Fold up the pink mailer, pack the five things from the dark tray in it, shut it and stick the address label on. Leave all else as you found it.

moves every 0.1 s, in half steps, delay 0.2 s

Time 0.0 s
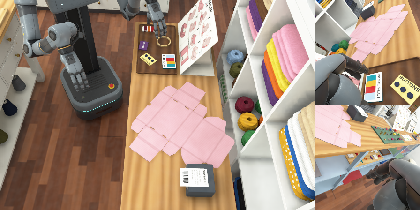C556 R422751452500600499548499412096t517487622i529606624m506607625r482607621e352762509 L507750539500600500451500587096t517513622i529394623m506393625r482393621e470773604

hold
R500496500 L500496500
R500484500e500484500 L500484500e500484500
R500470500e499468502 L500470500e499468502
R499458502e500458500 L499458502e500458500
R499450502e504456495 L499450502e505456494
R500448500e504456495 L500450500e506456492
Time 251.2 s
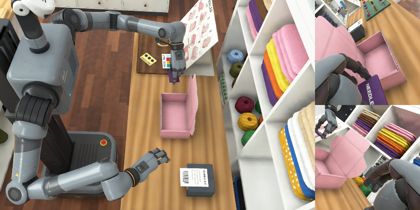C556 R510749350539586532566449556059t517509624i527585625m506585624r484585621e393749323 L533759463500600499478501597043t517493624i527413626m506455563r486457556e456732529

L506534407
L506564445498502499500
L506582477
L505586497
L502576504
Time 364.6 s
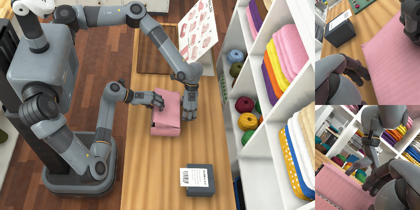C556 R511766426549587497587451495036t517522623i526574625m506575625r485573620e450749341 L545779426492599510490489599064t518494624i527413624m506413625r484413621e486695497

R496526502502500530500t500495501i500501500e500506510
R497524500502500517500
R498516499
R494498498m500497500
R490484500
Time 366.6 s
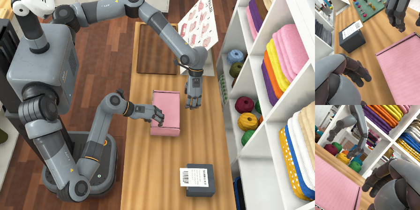C556 R510760401545590498589455495034t517522624i526572625m506572625r485572621e438741321 L547759433494599509489491599059t517490624i527416625m506414625r484415621e484686503

R511502395500500469500i500499500m500499500e429414442 L475492598489494488500t500497500i500505500m500511500e439488594
R509500394500500469500i500500501m500499500e439412455 L472494598487494487500t500494500i499507500m500507500r501507500e435494589
R509502394498500470500i500499500e451418468 L473494599487496487500t500490500i499510500m500505500r501510500e430494580
R511502395498500470500t500501500e465426479 L477494592490496490500t500491500i500505500m500505500r500506500e433498564
R513504395498500470500m500499500e477438487 L485496557494496495500t500496500i500505500m500505500r500506500
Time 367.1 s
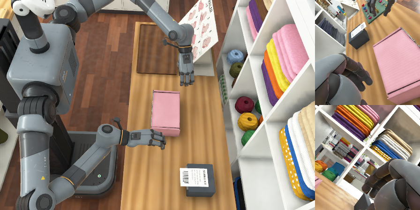C556 R514759373568573498573432497032t517522624i526572625m506571624r485571621e418719303 L541754460506600498483503599040t517482624i526426625m506425625r485425621e468680529

R516506397498500470500t500501500i500499500m500499500r500499500 Li500501500m500502500
R528522412500500474500 L501500498t500492498i499506499m500502499
R543538432501500480500 Lt500498500i500501500m500502500
R555550465500500490500 Lt500494498i500504499m500502499
R554552490500500497500 Lt500502500i500499500m500501500
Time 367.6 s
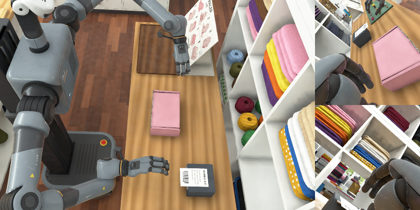C556 R520762347585553498553415499030t517523624i526570625m506570624r485570621e412706299 L539753469510599495481507598024t517472623i525434624m506431624r486433621e459679538

R534534502 Lm500501500
hold
hold
hold
R500500500 Li500499500
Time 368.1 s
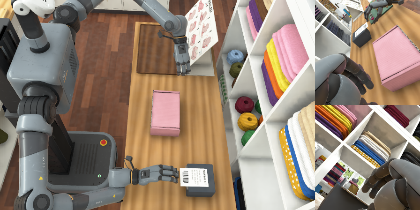C556 R529770344586550498550414499030t517523624i526570625m506570624r485570621e416719302 L539753470510599495481507598024t517473623i525433624m506433624r486433621e459679537

hold
hold
L501502498
hold
L500500500
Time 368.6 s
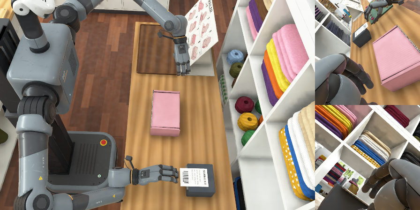C556 R529770344586550498550414499030t517523624i526570625m506570624r485570621e416719302 L539753469509599495481507598024t517473623i525432624m506433624r486433621e459679537

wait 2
R521500499
R542502498
R551504498
R547504499
R528500500
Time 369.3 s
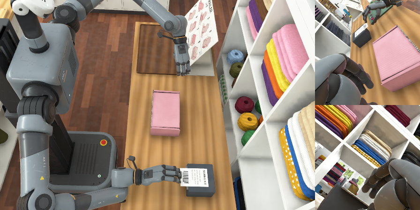C556 R533770344586550498550414499030t517523624i526570625m506570624r485570621e418721303 L539753469510599495481507598024t517473623i525432624m506433624r486433621e459680537

hold
hold
Rt500503500i500497500m500497500r500497500
Rt500506500i500495500m500495500r501494500
Ri500495500m500495500
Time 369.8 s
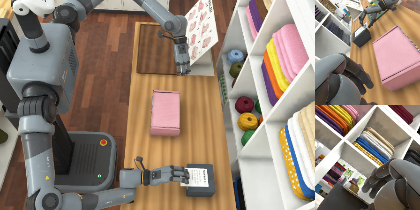C556 R540771344586550498550414499030t517523624i526570625m506570624r485570621e422724305 L539753469510599495481507598024t517473623i525432624m506433624r486433621e459680537

Rt500505500i499495500m500495500r501494500
Rt500505500i499495500m500495500r501494500
Rt500505500i499495500m500495500r501494500
Rt500505500i499494500m500495500r501494500
Rt500505500i499494500m500495500r501494500
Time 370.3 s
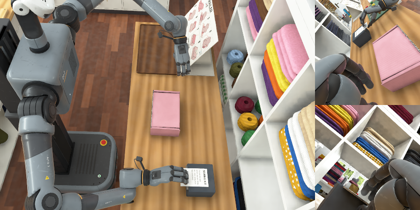C556 R540771344586550498550414499015t517531624i525563625m506563625r486562621e422724305 L539753469510599495481507598024t517473623i525432624m506433624r486433621e459680537

Rt500505500i499494500m500495500r501494500
Rt500506500i500497500m500495500
Rt500506499i500499499m500500499r500499499
Rt501514494i499490496m500496497r500496498
Rt503526488i499482493m500491496r500494497
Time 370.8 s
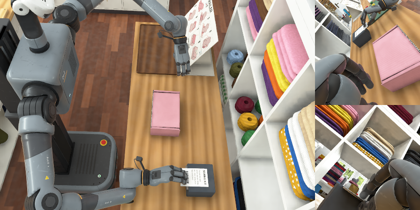C556 R540771344586550498550414499003t517536625i524556626m506556625r487554622e422724305 L539753469510599495481507598024t517473623i525432624m506433624r486433621e459680537

Rt505533482i498476489m500487494r501492497
hold
R497504500
R496490499
R493470499
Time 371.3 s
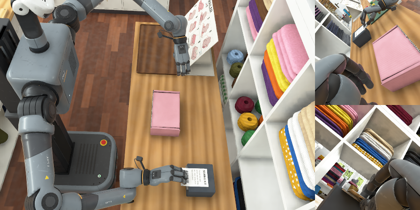C556 R540770344587549498549413499000t517542622i524554625m506555624r487553621e422724305 L539753470510599495481507598024t517473623i525432624m506433624r486433621e459680537

R489448501m500490495r501493497e493458484
R486432499
R487420500
R490418510t506528485m500488494
R486432540
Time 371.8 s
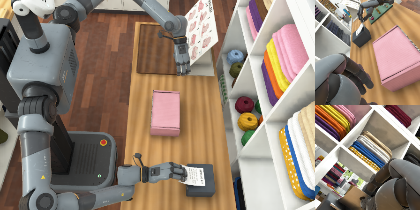C556 R538760344586550498550414499000t516544622i524553625m506555624r487547619e420715302 L539753469510599495481507598024t517473623i525432624m506433624r486433621e459680537

R480452572498502499500
R478474593e515540510
R478490603501504498500e526566519
R479496609e530582530
R479496609500502500500e534586538
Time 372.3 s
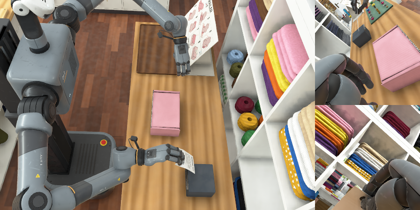C556 R533744357586550497550414499000t516544622i524553625m506555625r487546618e419712301 L539753469510599495481507598024t517473623i525432624m506433624r486433621e459680537

R477496608500502500500e537584546
R476496609500502500500e541584557
R477496608498502499500e543580568
R476496609498502499500e543574577
R477496608500502500500e544566585
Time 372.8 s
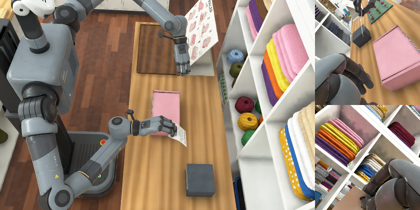C556 R527743387586550495550414496000t516544622i524553625m506555625r487546618e429735312 L539753469510599495481507598024t517473623i525432624m506433624r486433621e459680537

R477498608500502500500e541560590
R479508599500502500500t506527486m500487493e533550589
R480522584500502500500e524538579
R488544550e507522545
R493562518e493512515
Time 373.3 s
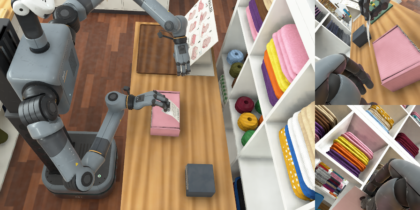C556 R521744415586550492550413495000t516543622i524553625m506555625r487546618e440753336 L539753469510599495481507598024t517473623i525432624m506433624r486433621e459680537

R490562500e484508500
R483554499e484506497
R479550501
R479546501
R484530500
